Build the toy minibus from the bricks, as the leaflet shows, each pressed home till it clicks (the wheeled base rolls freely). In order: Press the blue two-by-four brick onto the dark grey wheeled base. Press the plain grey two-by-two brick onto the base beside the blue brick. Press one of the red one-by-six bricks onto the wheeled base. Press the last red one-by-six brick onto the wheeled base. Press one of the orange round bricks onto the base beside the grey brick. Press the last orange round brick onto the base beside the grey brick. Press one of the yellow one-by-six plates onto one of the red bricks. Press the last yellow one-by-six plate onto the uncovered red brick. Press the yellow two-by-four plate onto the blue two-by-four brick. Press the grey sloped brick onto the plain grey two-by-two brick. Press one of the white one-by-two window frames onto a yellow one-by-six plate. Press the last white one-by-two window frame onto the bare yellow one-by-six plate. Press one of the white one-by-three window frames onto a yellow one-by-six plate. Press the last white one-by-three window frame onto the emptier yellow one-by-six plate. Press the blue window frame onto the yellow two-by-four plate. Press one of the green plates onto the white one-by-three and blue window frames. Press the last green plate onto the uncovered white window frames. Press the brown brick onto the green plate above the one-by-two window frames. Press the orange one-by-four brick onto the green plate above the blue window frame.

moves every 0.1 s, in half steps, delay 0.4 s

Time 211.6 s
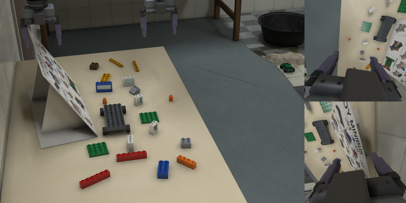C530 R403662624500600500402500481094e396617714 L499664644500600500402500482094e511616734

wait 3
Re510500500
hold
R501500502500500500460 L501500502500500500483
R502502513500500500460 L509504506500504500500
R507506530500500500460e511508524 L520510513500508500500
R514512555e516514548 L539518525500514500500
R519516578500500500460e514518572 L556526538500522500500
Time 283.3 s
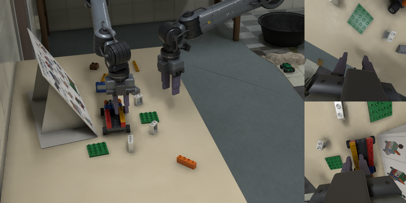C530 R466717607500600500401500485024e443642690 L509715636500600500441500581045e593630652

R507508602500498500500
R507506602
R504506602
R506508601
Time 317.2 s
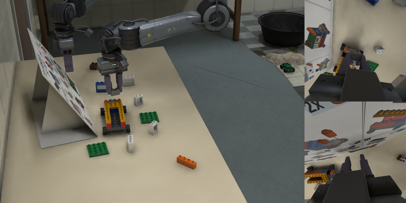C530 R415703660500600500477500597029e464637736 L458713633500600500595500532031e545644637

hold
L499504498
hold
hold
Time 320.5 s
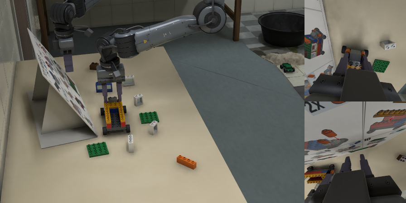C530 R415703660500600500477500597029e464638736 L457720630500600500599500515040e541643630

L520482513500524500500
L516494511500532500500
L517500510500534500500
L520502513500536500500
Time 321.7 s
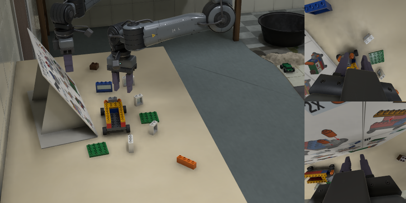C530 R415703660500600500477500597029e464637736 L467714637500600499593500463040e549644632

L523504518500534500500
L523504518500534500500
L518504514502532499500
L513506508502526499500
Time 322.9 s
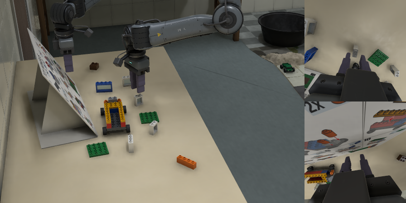C530 R415703660500600500477500597029e464637736 L479718645500600500557499418030e555641621

L501520502
L503536500
L501546502
L500540500
L500526500
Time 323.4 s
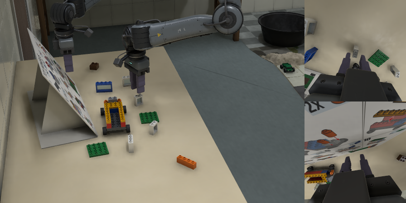C530 R415703660500600500477500597029e464637736 L479719646500600500557500418030e555641620

L500512500
hold
hold
L500500500500500500471
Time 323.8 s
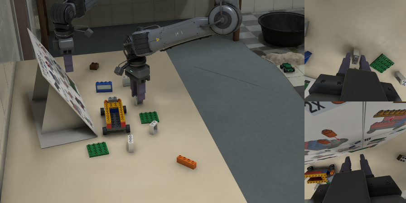C530 R415703660500600500477500597029e463637736 L479728646500600500557499418030e552640615

hold
hold
hold
hold
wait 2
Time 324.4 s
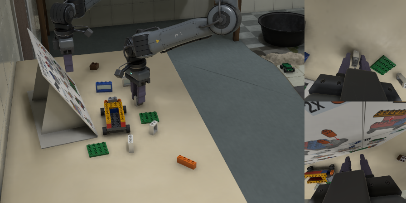C530 R415703660500600500477500597029e464637736 L479729646500600500557500418030e551640614

hold
L500486500
L499472496
L496462485500494500500
L494458472500486500500
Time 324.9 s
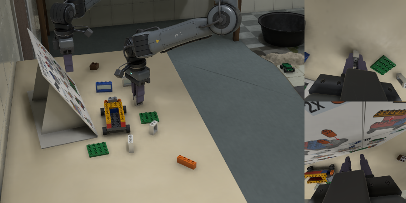C530 R415703660500600500477500597029e464637736 L479729646500600500557500418015e551640614

L492466463500476500500
L490476460500468500500
L486480455500464500500
L485480451500464500500e500508540
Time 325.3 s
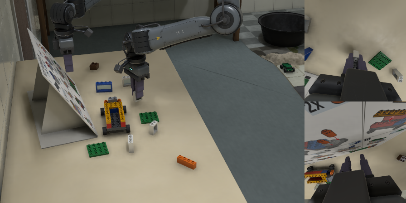C530 R415703660500600500477500597029e464637736 L479723643500600500560500420015e553640616

L486478445499464498500e494508542
L487478447499462498500e486506538
L486478445500462500500e481506534
L486480445500462500500e478506534
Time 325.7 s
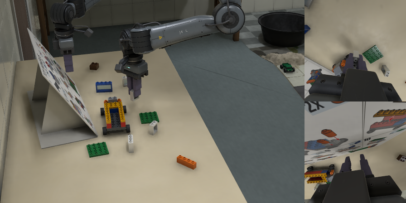C530 R415703660500600500477500597029e464637736 L476717634500600500577500437015e555642622

L486480445500464500500
L485478446497464500500
L486478445497464500500
L487478447500462500500
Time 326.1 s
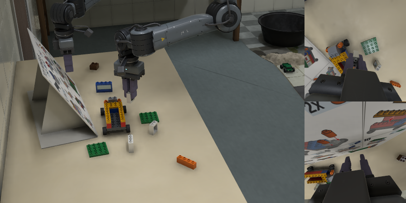C530 R415703660500600500477500597029e463637736 L473712622500600501592500461015e553643631

L488482454500462500500
L488490461500466500500
L489506463500474500500
L491522464500482500500
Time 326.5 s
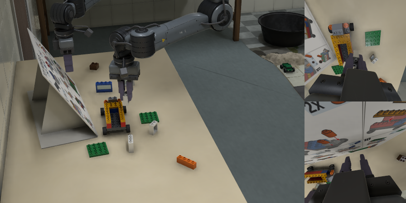C530 R415703660500600500477500597029e463637736 L470708610500600500599500489015e546644637

L495530476498490501500
L498528491
L502518499
hold
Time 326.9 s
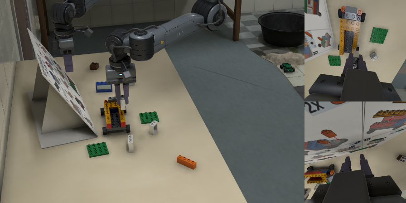C530 R415703660500600500477500597029e463637736 L467708600500600501599500513015e541643634

hold
hold
L500504500
L498510501
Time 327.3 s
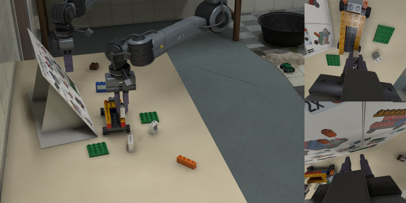C530 R415703660500600500477500597029e463637736 L467712599500600500599500515015e544643629

L500510500
L500506500
L500504500
L501506502
L501506502
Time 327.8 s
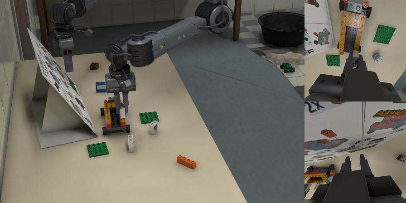C530 R415703660500600500477500597029e464637736 L467713599500600500599500515015e544643628

L502508503
L502510503500500497500
L504512502
hold
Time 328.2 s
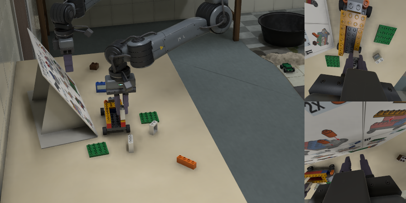C530 R415703660500600500477500597029e464637736 L467714599500600500599500515015e545643627

hold
hold
hold
hold
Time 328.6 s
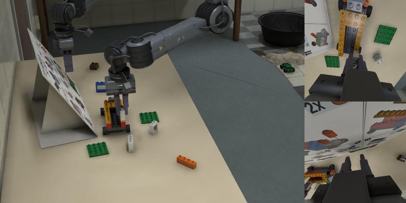C530 R415703660500600500477500597029e463637736 L467715599500600500599500515015e544642626

L504508502
L501504502500500500510
L501504502500500500509
hold
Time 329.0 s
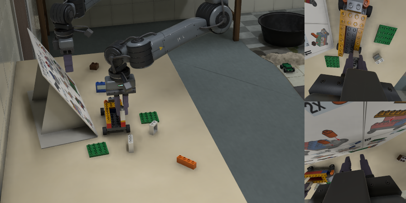C530 R415703660500600500477500597029e463637736 L467715599500600500599500515015e544643626

hold
hold
hold
hold
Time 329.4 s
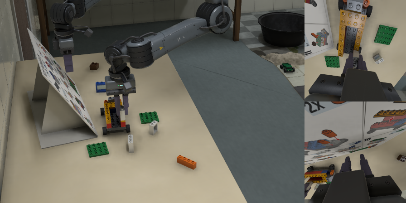C530 R415703660500600500477500597029e464637736 L467715599500600500599500515015e544643626

hold
R501500502 L500496500
R512504506 L500484500
R526508511 L500470500
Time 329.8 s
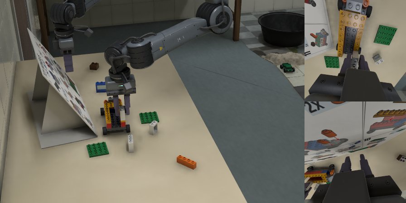C530 R415703660500600500477500597029e464637736 L467716599500600500599500515024e545643626

R547514522 L506448501
R567520532 L516436501500504500500
R583524540 L526460501500516500500
R590526540 L532492499500530500500
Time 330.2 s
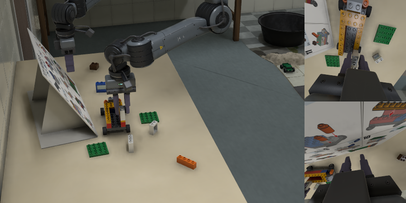C530 R417703661500600500477500597029e464637737 L467713599500600500599500515024e544643627

R595526539e414470565 L539512495499536498500
R593526540e399474546 L545522496499536498500e542502496
R591528541e403482521 L548528497502538499500e552502493
R594528542 L550530497502538499506e554498485
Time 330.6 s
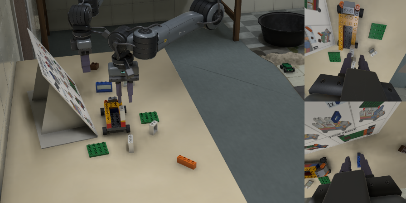C530 R432708668500600500477500597029e459632750 L471703599499600500600501506024e540644640

R587524539499498498500 L546528495500536500500e555496471
R577522535 L545528496500536500500e558494461
R558516527 L542526496500534500500e554492459
R536510518 L536524498500528500500
